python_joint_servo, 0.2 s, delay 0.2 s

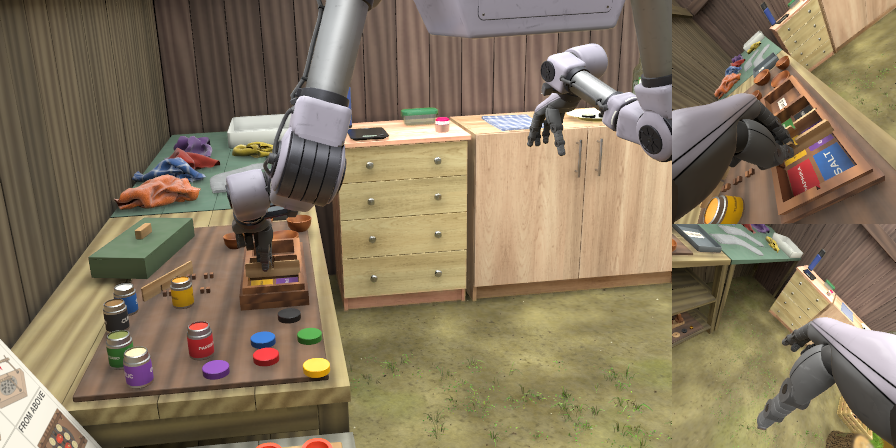R joints -9 16 120 12 -74 9, 430 -330 245, 0 0 -100, 100 0 0, 96, tips 15 -12 123, 26 105 124, 5 106 125, -16 106 122, -40 102 103. L joints -23 21 100 27 -36 -10, 354 361 83, 7 -3 -100, -98 16 -7, 0, tips 15 -41 124, 21 -53 126, 5 -54 125, -12 -43 56, -28 -40 51. Torso joints 661. Base. Camera -983 544 600, 92 -23 -31, -26 -96 -5
right.servo_j([-0.150, 0.284, 2.103, 0.202, -1.291, 0.150])
right.gripper.move(0.096)
right.move_thumb(0.015, -0.012, 0.123)
right.move_index(0.026, 0.105, 0.124)
right.move_middle(0.005, 0.106, 0.125)
right.move_ring(-0.016, 0.106, 0.122)
right.move_little(-0.040, 0.102, 0.103)
left.servo_j([-0.396, 0.365, 1.751, 0.479, -0.634, -0.174])
left.gripper.move(0.000)
left.move_thumb(0.015, -0.041, 0.124)
left.move_index(0.021, -0.053, 0.126)
left.move_middle(0.005, -0.054, 0.125)
left.move_ring(-0.012, -0.043, 0.056)
left.move_little(-0.028, -0.040, 0.051)
torso.move(0.661)
base.move(0.000, 0.000, 0.000)

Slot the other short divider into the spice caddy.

right.servo_j([-0.150, 0.283, 2.103, 0.201, -1.291, 0.150])
left.servo_j([-0.398, 0.363, 1.746, 0.484, -0.624, -0.180])
left.move_thumb(0.022, -0.080, 0.102)
left.move_index(0.019, -0.029, 0.113)
left.move_middle(0.005, -0.036, 0.114)
left.move_ring(-0.012, -0.042, 0.056)
left.move_little(-0.027, -0.040, 0.051)
